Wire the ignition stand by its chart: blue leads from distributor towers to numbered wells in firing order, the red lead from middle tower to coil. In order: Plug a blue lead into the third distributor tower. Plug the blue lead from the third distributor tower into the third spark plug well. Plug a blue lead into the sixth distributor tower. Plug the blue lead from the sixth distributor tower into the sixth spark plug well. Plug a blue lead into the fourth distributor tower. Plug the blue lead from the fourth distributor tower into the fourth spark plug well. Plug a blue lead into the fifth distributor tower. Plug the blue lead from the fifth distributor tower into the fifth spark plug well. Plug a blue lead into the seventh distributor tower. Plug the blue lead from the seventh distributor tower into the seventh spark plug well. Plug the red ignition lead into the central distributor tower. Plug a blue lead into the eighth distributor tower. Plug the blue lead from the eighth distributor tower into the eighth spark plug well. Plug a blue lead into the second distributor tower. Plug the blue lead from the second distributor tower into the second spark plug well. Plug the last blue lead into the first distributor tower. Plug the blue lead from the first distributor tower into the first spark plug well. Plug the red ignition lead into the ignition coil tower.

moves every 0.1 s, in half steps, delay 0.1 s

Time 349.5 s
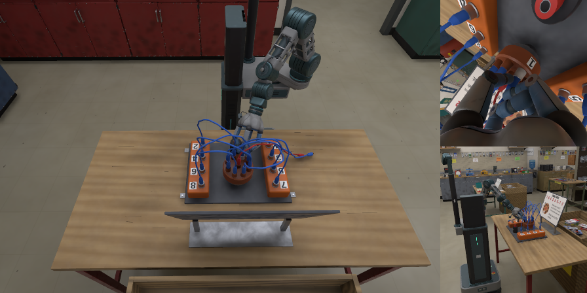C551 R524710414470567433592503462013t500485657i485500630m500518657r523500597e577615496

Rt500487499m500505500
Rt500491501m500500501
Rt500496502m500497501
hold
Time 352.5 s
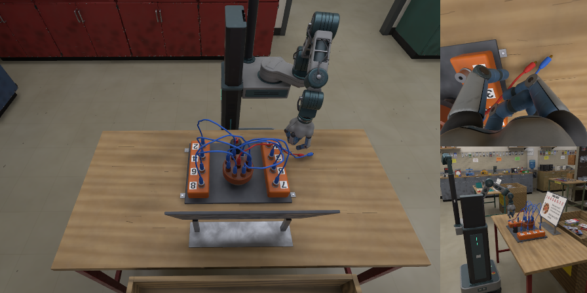C551 R588723432502600502560501420027t500474658i485500630m500520657r523500597e599616491

R588542488525516483500
R575540489515510490500
R554530494507504493500
hold
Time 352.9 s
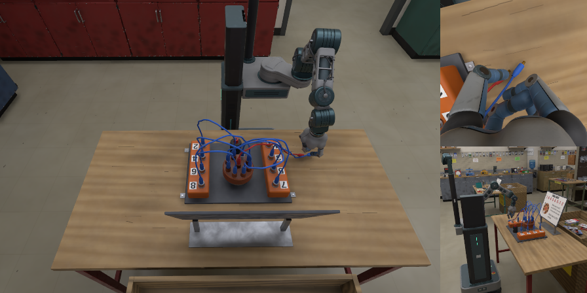C551 R605731430513598518552508415027t500474658i485500630m500520657r523500597e599624477

hold
hold
R501500499
Rm500496500
hold
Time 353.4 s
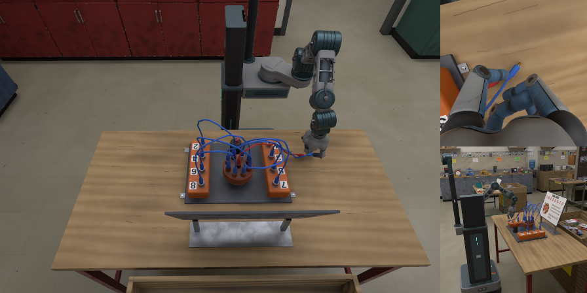C551 R607732430515597518552508415027t500474658i485500630m500520657r523500597e599626476

hold
hold
hold
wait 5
R506522506
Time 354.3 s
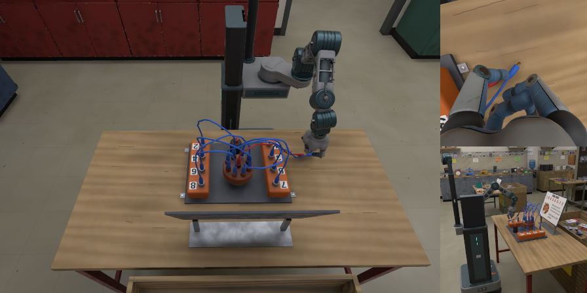C551 R607732430515597518552508415023t500474658i485500630m500516657r523500597e599626476

R510542510500502500500
R513544513
R511534511
R507524507
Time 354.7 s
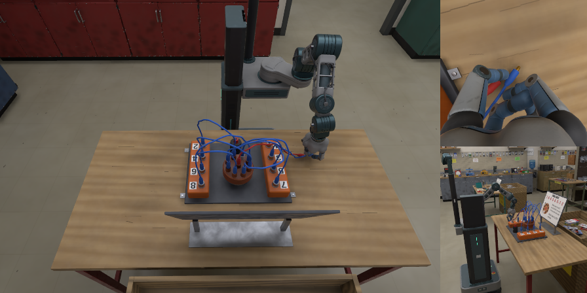C551 R609739431515597518551508415023t500474658i485500630m500516657r523500597e600628474

R503516503
R500508500
hold
hold
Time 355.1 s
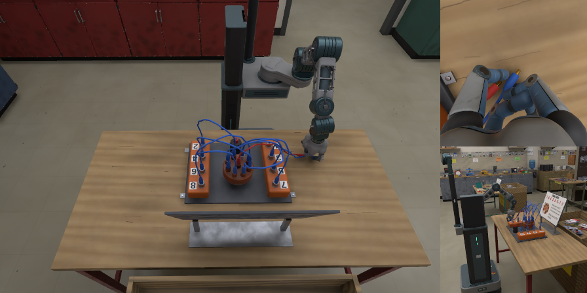C551 R610742432515597518551508414023t500474658i485500630m500516657r523500597e601629473

Rt500510500m500490498
Rt500515498m500484491
Rt500516497m500484491
Rt500519494m500485491
Rt500520492m500485491
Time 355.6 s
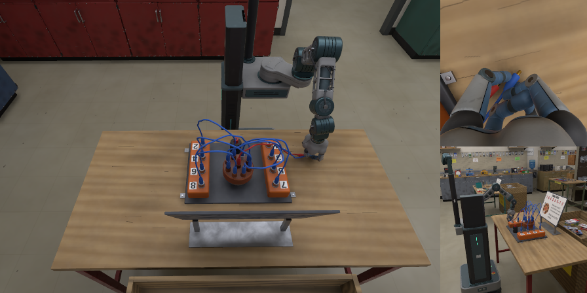C551 R610742432515597518551508414011t500481659i485500630m500511656r523500597e601629473

hold
Rm500482489
hold
Rm500480488
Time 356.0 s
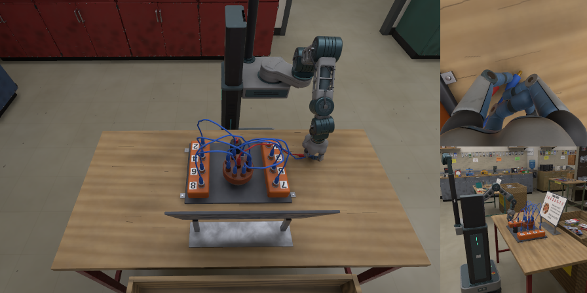C551 R610742432515597518551508414011t500484659i485500630m500514657r523500597e601629473

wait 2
R500486500
R499472501499500501500
R489454506492498511500
R477444509483494523500
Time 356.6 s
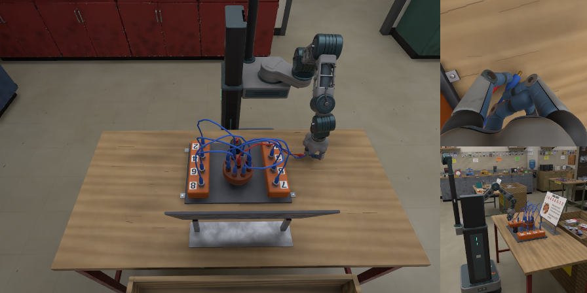C551 R609738432514598517551507414011t500484659i485500630m500514657r523500597e601628474

R466446512473492536500
R456456513467490548500
R448464513462490553500
R438468512462490553500
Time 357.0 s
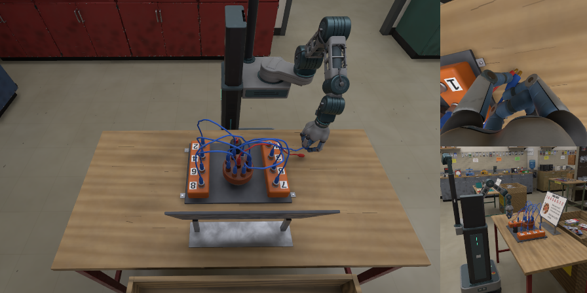C551 R601728434486599497555505416011t500484659i485500630m500514657r523500597e609619489

R425468511464492548500
R415468509465492544500
R414468511464492543500
R414472511464494543500
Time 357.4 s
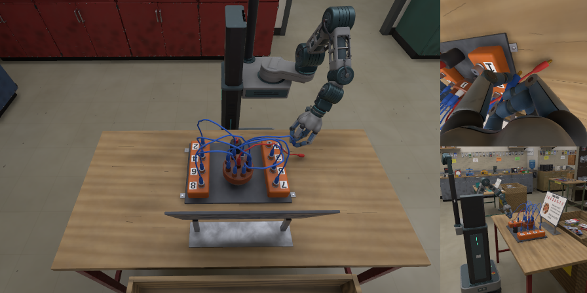C551 R584722436457586471559502419011t500484659i485500630m500514657r523500597e615615502

R422476511468496538500e509516511
R427482509472496534500e503518497
R436486508479496524500
R446490506487498516500
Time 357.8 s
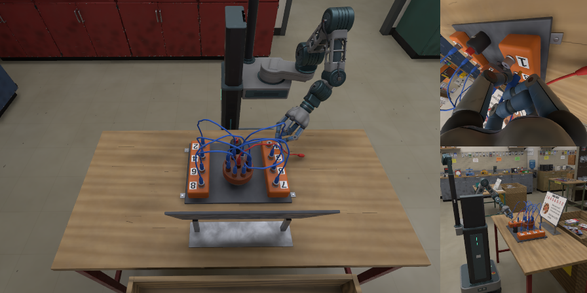C551 R568717437439564453561500421011t500484659i485500630m500514657r523500597e616617504

R455496503493500510500
R465498502
R480498500
hold
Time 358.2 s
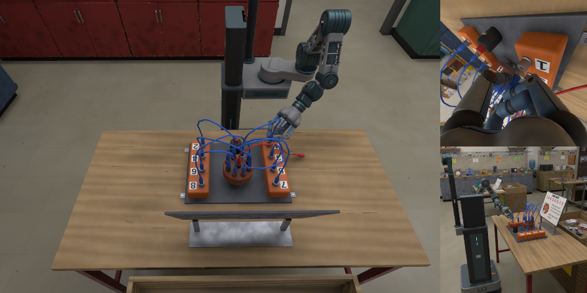C551 R559716438436559450562500421011t500484659i485500630m500514657r523500597e613617502

hold
hold
R500504500501500499500
R500508500504500496500
R499510501
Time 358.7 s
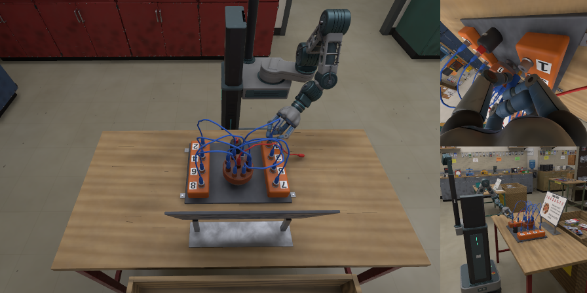C551 R559716438436559450562500421011t500484659i485500630m500514657r523500597e613617501

R499512501
R499514501
R500512500
hold
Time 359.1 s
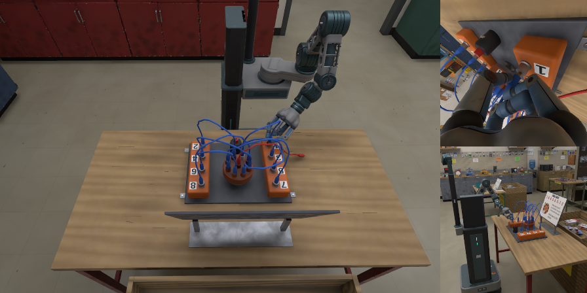C551 R559718438437561451562501421011t500485659i485500630m500514657r523500597e612618500

R500506500
hold
hold
hold
